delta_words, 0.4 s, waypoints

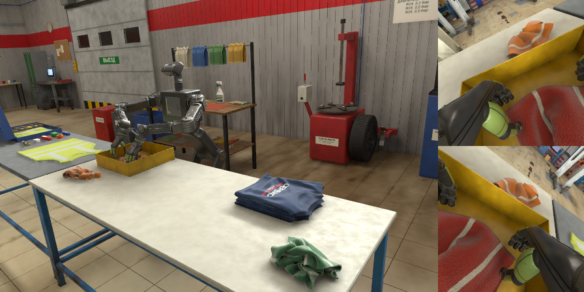R -732 679 2157, 16 98 8, -74 17 -65, 50, tips 15 14 124, 21 80 125, 4 80 125, -13 80 121, -27 82 109. L -613 680 2022, -9 95 28, 59 -18 79, 50, tips 15 -14 124, 21 -79 125, 4 -80 125, -13 -79 122, -28 -81 109. Base. Camera 729, -2 29 96, 100 6 0

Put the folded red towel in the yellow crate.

R left 1 down 20 tipaway 0t500500500i500500500m500500500r500500500 L down 21 tipaway 0 open 1t500500500i500500500m500500500r500500500l500500500 B500500500
